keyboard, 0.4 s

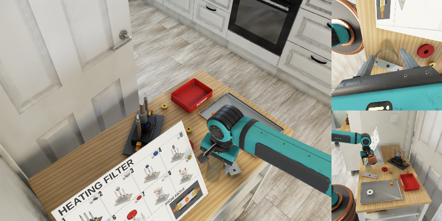R 169 810 469, 1 100 0, -83 0 55, 72. Camera 893, 0 75 66, 100 0 0

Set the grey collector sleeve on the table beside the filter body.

> a1 r38 w4
